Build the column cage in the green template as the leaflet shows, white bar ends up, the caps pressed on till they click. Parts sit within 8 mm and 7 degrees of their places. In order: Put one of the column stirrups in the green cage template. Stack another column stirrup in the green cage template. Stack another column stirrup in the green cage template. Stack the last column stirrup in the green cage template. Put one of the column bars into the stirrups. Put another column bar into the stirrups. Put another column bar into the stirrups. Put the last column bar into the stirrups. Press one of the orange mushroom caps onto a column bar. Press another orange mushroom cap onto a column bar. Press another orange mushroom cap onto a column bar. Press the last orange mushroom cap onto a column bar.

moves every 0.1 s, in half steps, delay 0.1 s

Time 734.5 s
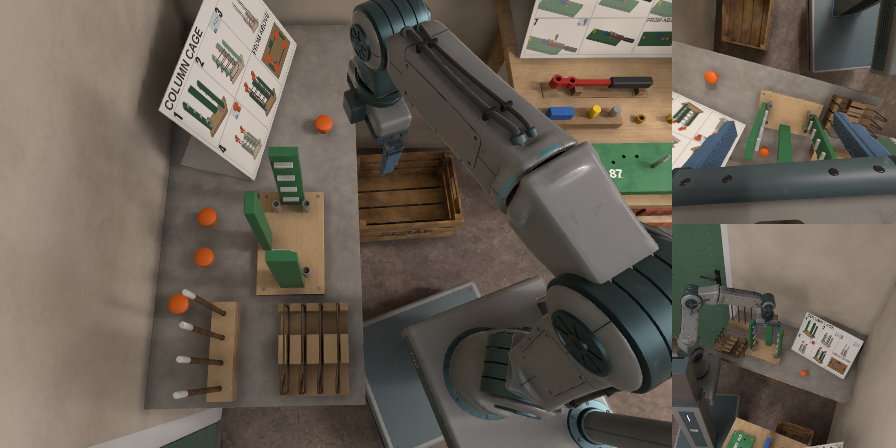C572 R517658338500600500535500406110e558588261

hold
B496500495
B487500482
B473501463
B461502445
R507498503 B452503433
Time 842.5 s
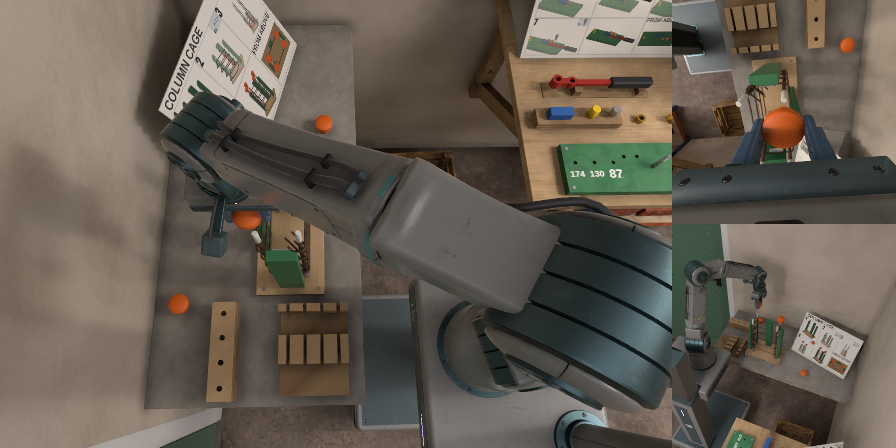C572 R470659306500600500400500498042e538568259

R497550492
R499548493
R500542496
R501538498
R499538502
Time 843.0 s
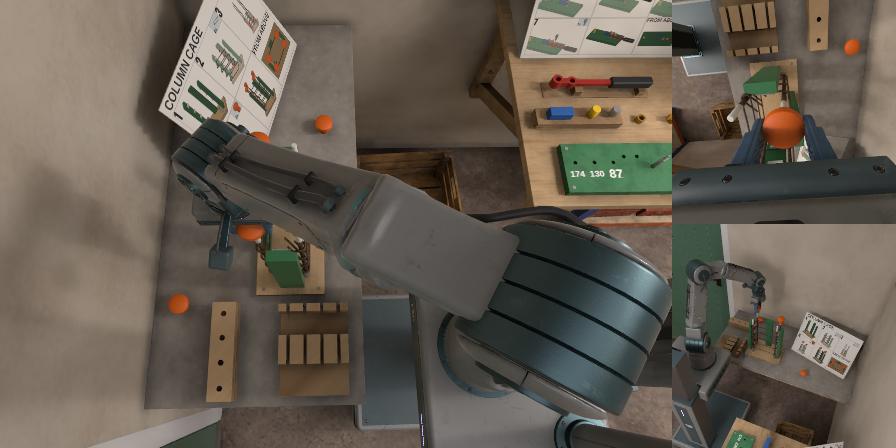C572 R470668305500600500400500498042e534570258

R500540500
R500540500
R500534500
R500530500
R500528500
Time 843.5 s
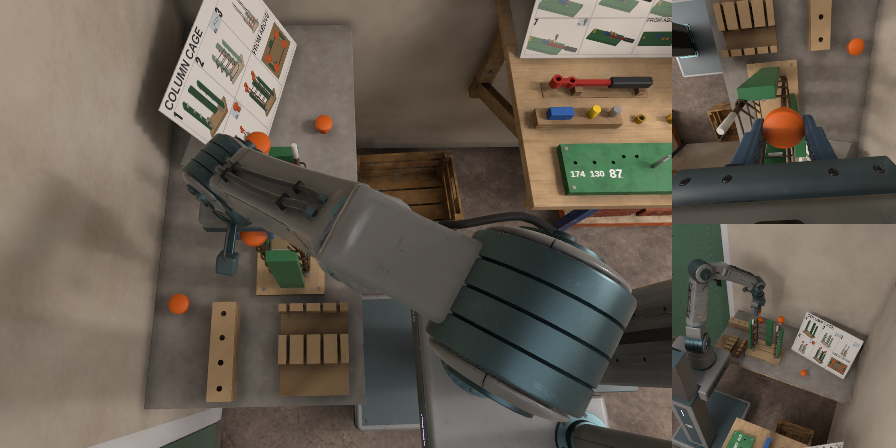C572 R470676305500600501400500498042e529571258

R501512498
R503496497
R503482499
R503470499
R503472499
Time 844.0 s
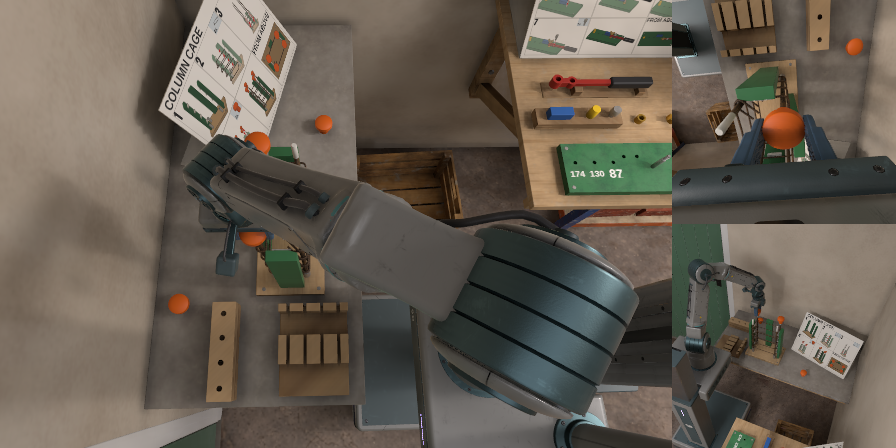C572 R470675305499600501400499498042e531571258

hold
hold
hold
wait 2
R502508501
R502518501
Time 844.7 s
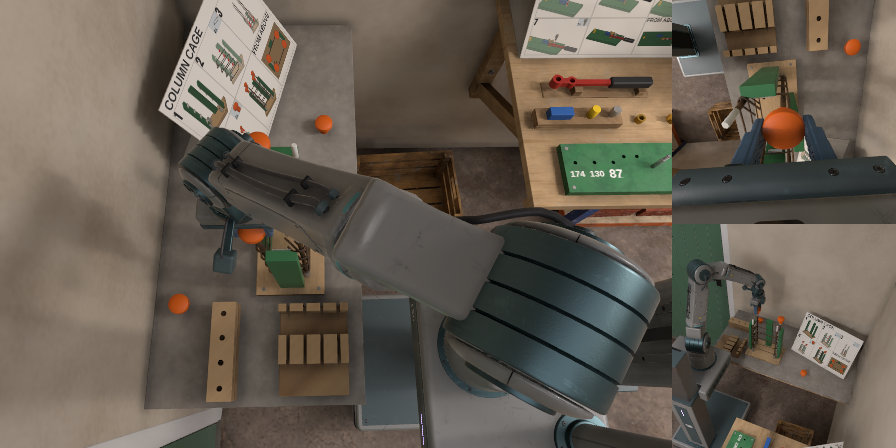C572 R470672304499600501400499498042e533570259

R500524500
R500520500
R500512500
R502502501
hold
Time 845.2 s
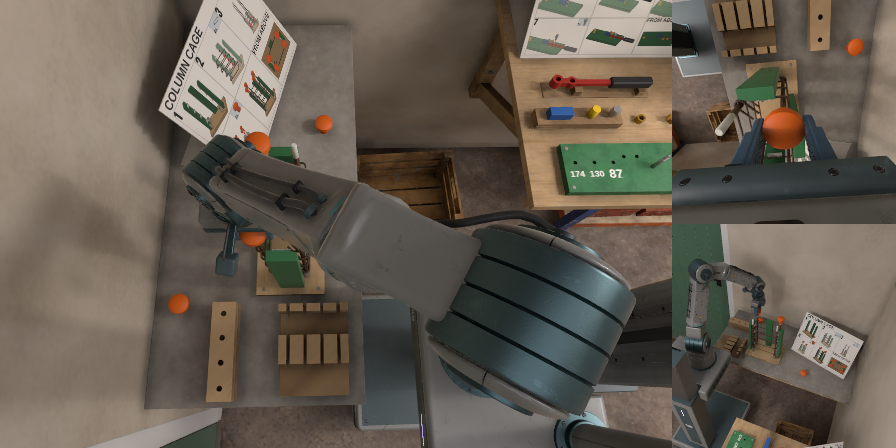C572 R470676305499600501400500498042e530571258

hold
R502502501499500497520
hold
hold
hold
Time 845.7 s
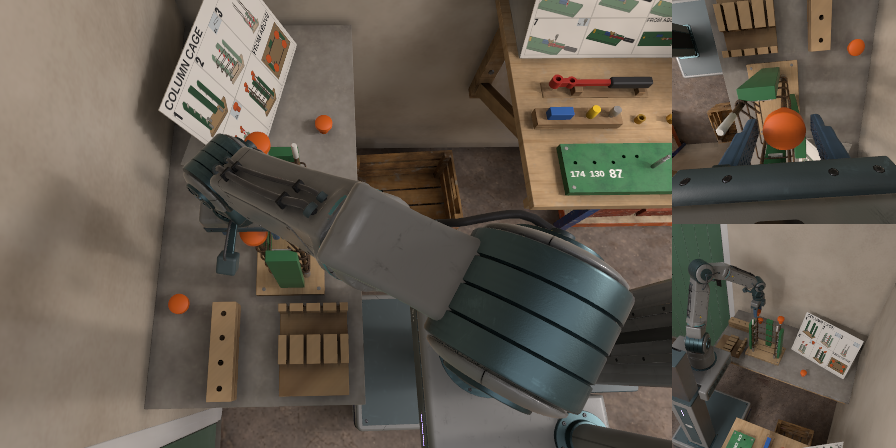C572 R470677305500600500400500498062e530571259

R500486500
R500464500
R483446494502496501500
R453444483504488502500
R421460471504478502500
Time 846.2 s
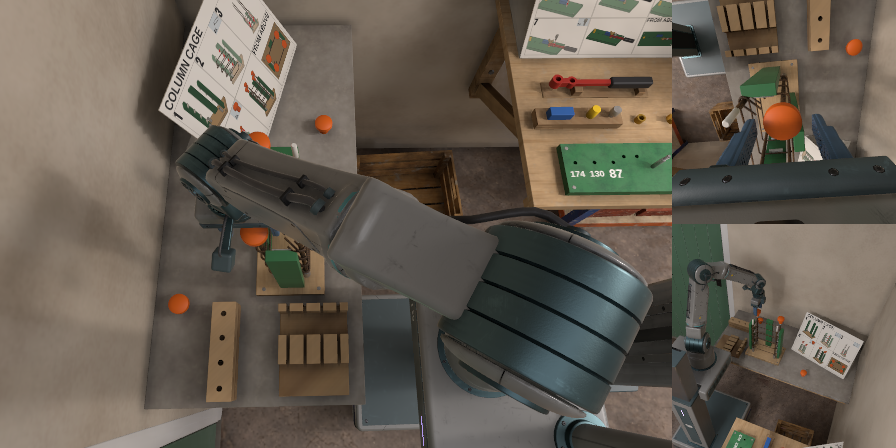C572 R470672305501600500400501498062e532570259

R402482464504470502500
R398506463504466502500
R400528464505464504500
R412552467505464504500
R428576474505464504500
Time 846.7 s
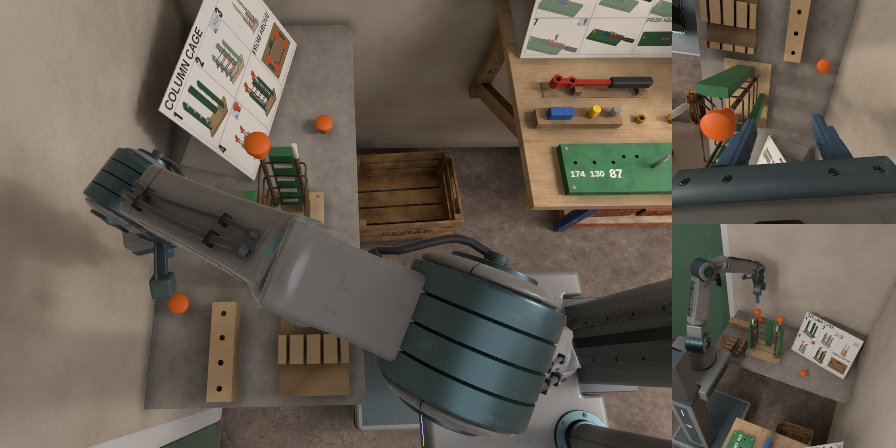C572 R449666297499600503403500476062e520576255

R445594482505464504500
R457604487505466504500
R468608488505468504500
R472610489505470504500
R472610489505470504500e447550500
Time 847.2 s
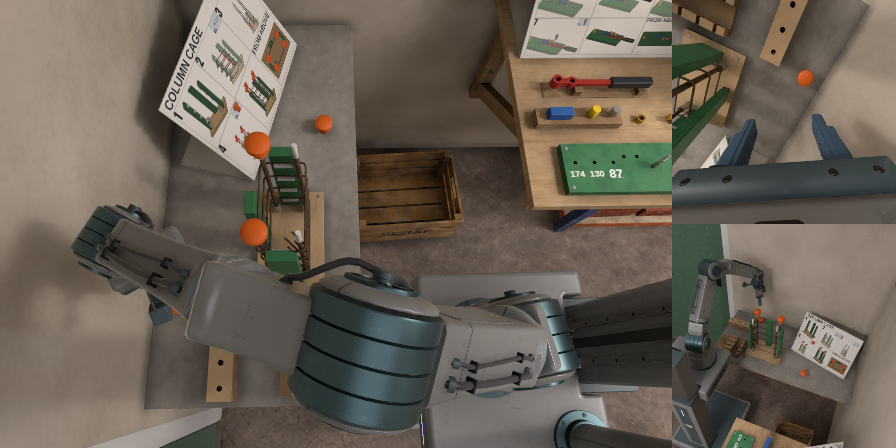C572 R434687292495600507415499448062e505587254

R469610490505470504500
R470610489505468504500
R472608489505468504500
R471608491505470504500
R470606489505470504500
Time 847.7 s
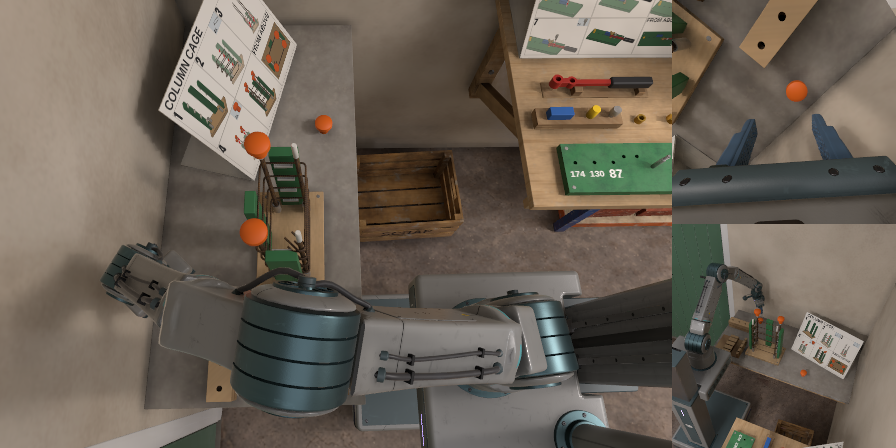C572 R426718289490599509434500425062e492601256

R474594490503474503500
R481574494503480503500
R488546497501488503500
R495520498
R498504499500498500500
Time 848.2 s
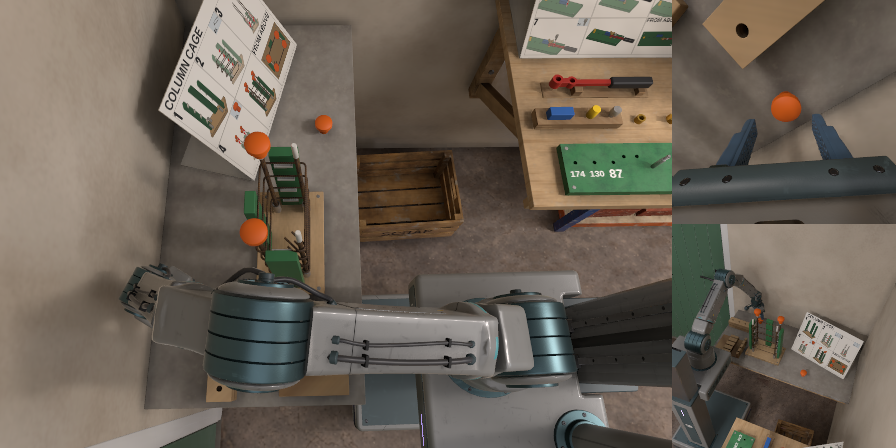C572 R420738287486599509449501414062e483615260

hold
hold
R497516503
R491534505
R489554506
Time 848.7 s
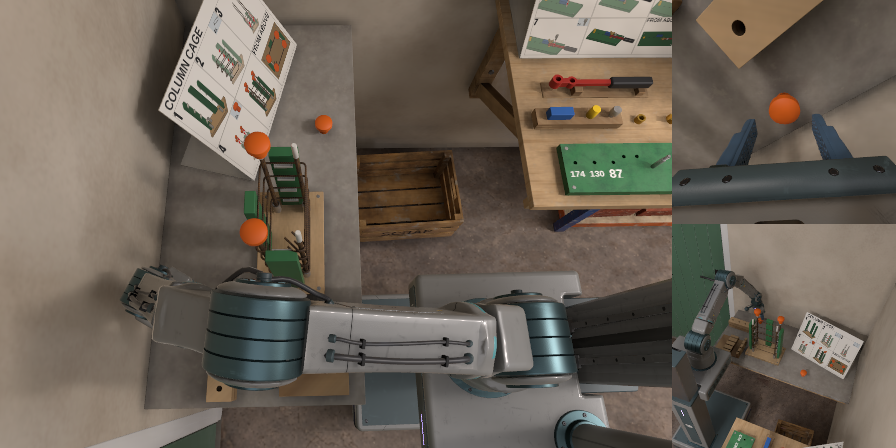C572 R419740287486599509451501413062e482616260

R487558505
R491554505
R492540503
R497522503
hold
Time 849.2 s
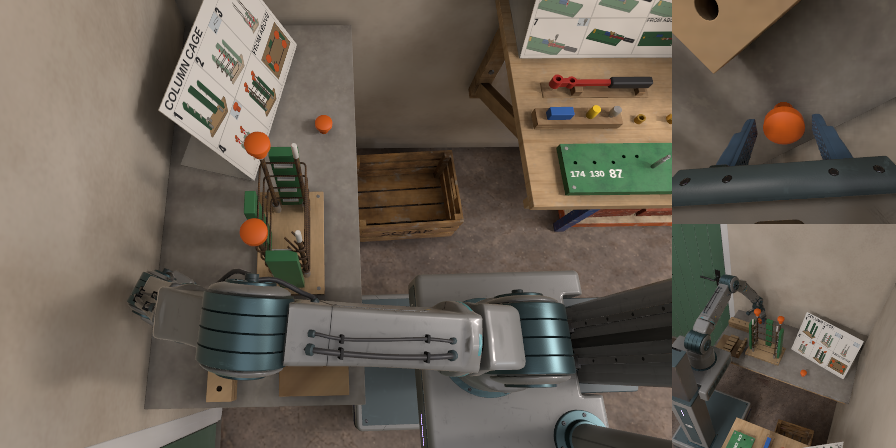C572 R417754288486599509451501413062e477627262

R500500500
hold
hold
R500500500500500500460
R500500500500500500460
R500500500500500500460
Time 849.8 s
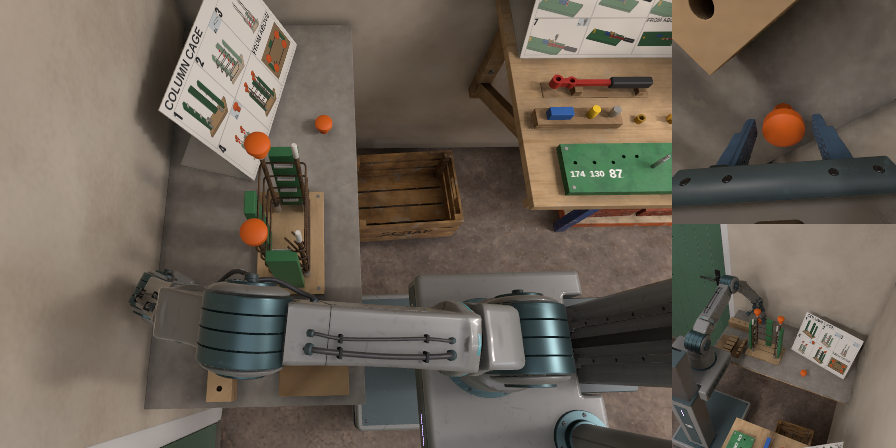C572 R417754288486599509451501413058e477628262

R500500500500500500490
R500484500500500500490
R500460500500500500490
R505426502
R515402505
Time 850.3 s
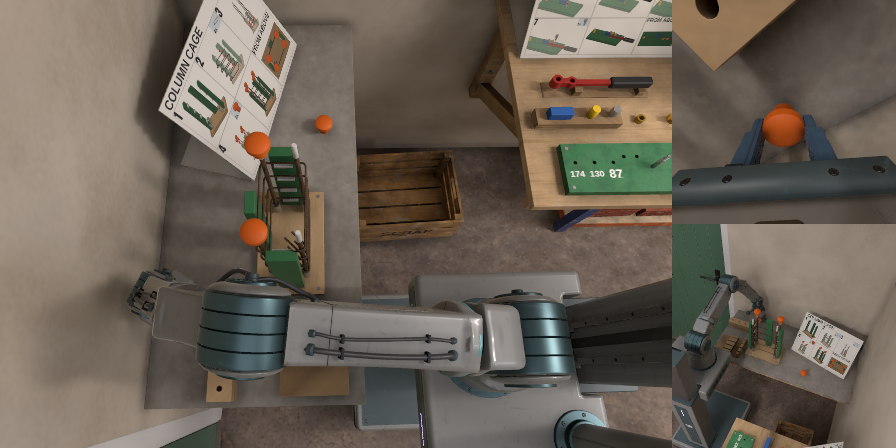C572 R417753288486599509451501413042e478625262

R524386506
R532382508
R536384508
R538384508
R537384510
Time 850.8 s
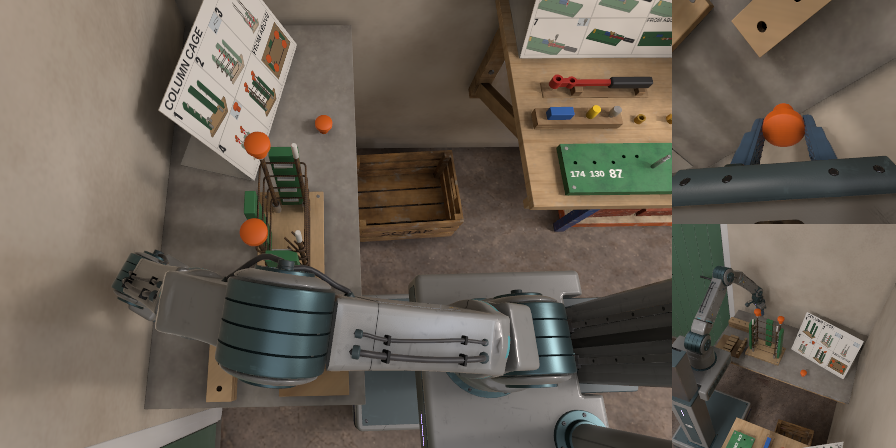C572 R423724290485599509451500413042e489604261

R537384510
R539386511
R539386511
R543388511
R549390513
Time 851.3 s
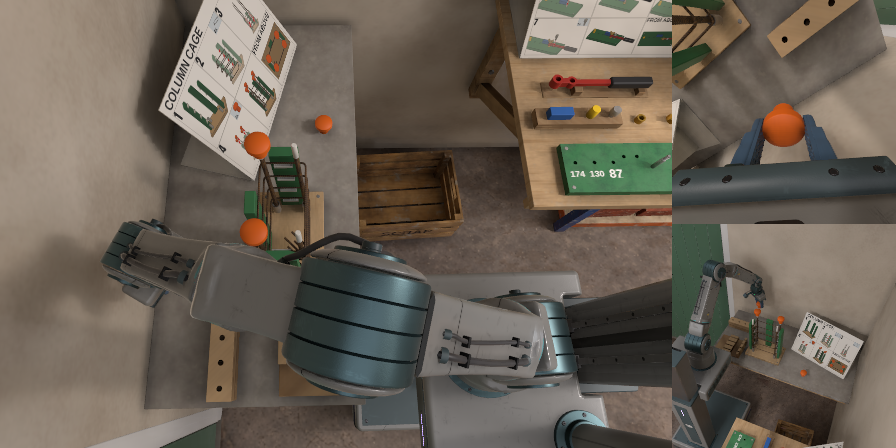C572 R431698292485599509451500413042e507585260

R559396516e584446494
R569402518503500499500
R579412518
R590424523
R600438527
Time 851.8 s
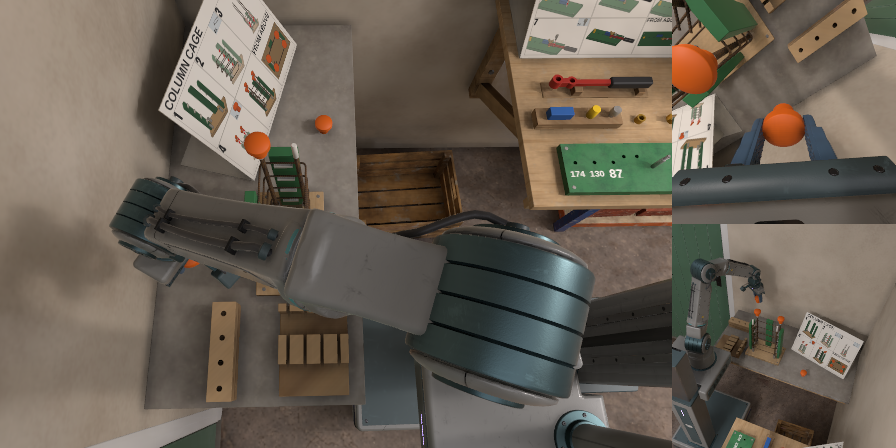C572 R447670296485598509451501413042e529572260

R608452529
R612468529
R614480530
R604492527
R582498522
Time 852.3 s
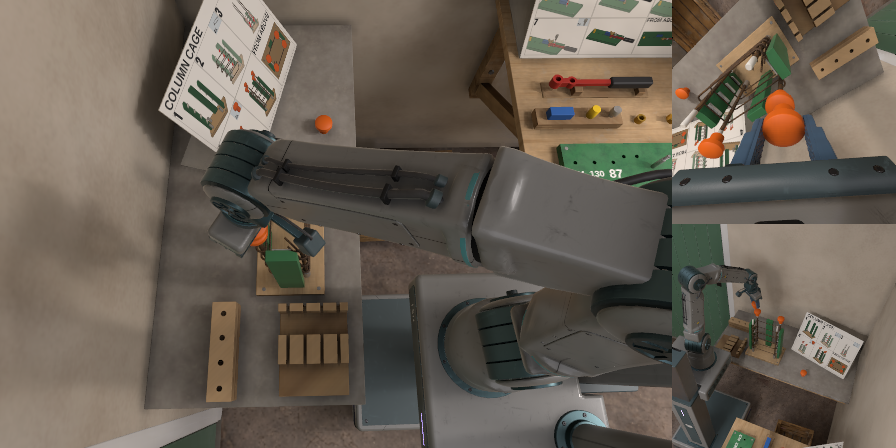C572 R474658303485598509451500413042e556564264

R551502512
R522502505
hold
hold
hold
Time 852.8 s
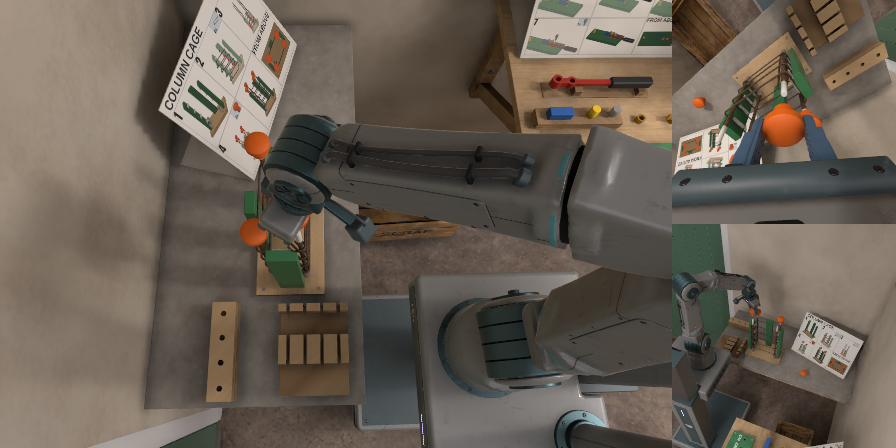C572 R486658306486599509450501413042e567564266

R501518498
R502538496
R502552496
R501552498
R500546500
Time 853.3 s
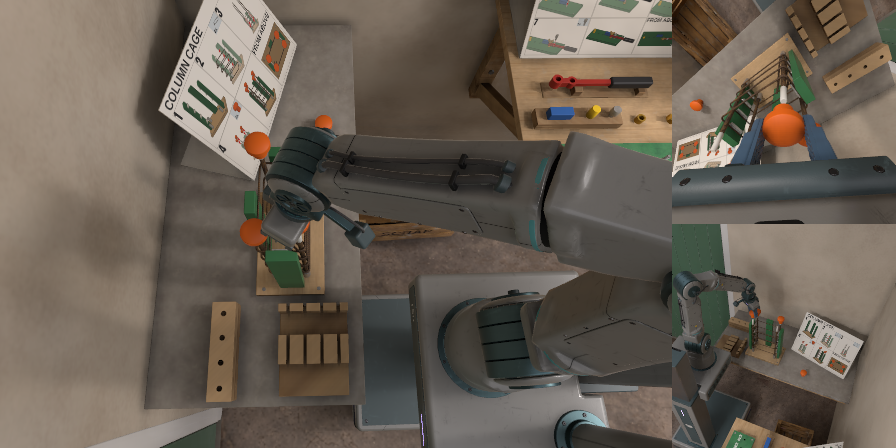C572 R487665305486599509451501413042e564564265

R500538500
R500538500
R501540498
R500540500
R500536500
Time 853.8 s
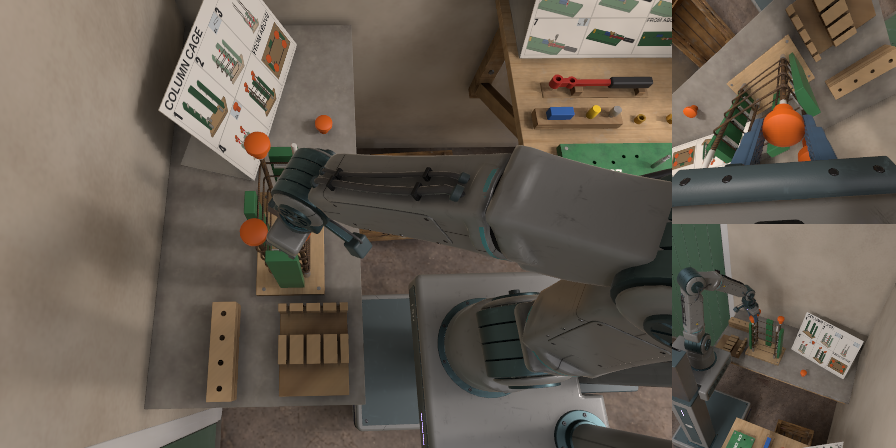C572 R487675305486599509450501413042e556564265

R504532500500498500500
R503528499
R501512498
R501494498
R501480498
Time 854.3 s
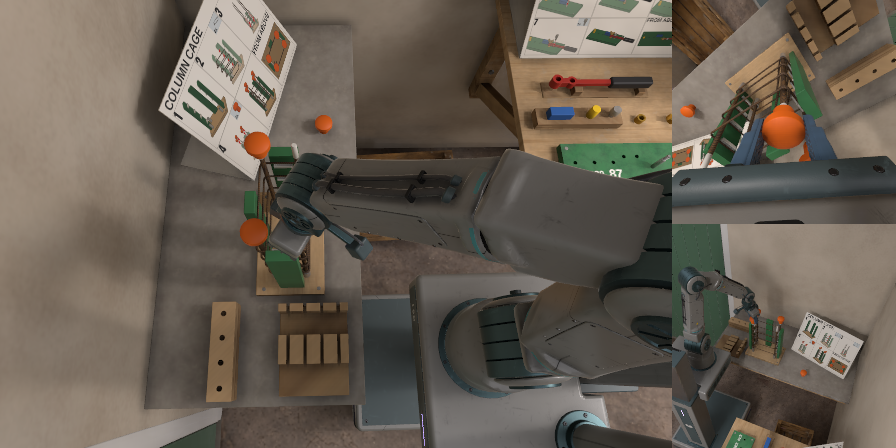C572 R487677305485598510451501413042e555564265

R500468500
R501474498
R500488500
R498496499
R500496500
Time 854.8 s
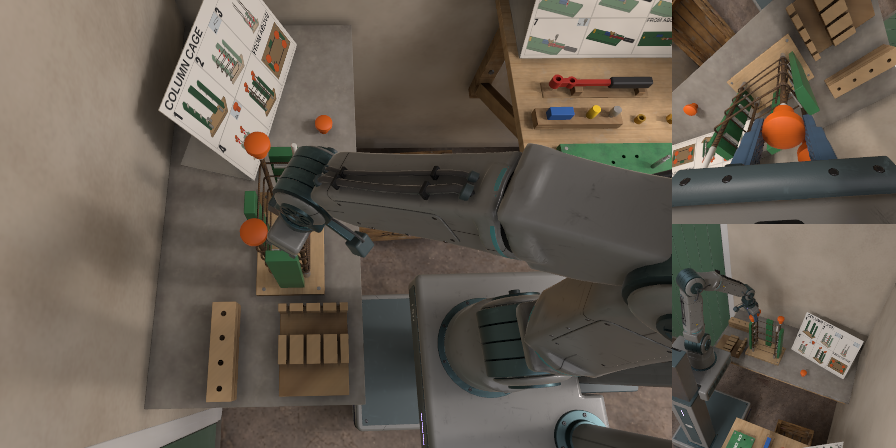C572 R487673305485598509451501413042e559564265

hold
hold
hold
R500510500
R500520500
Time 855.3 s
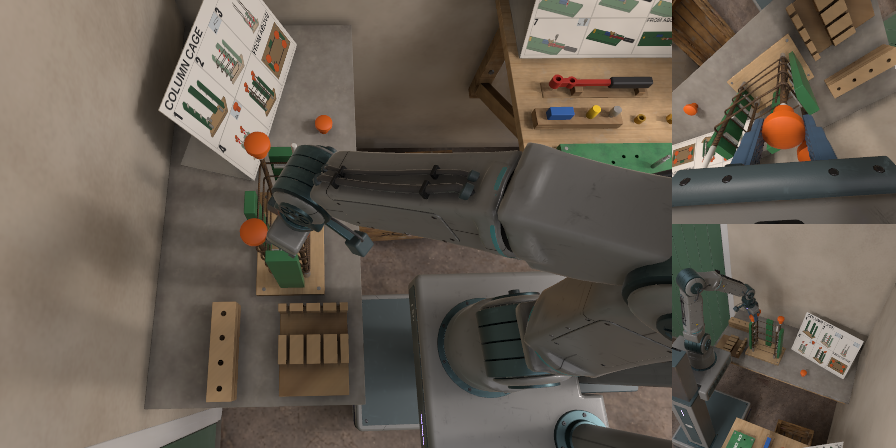C572 R487672305485598509451501413042e559564265

R500524500
R500522500
hold
R503504499
hold
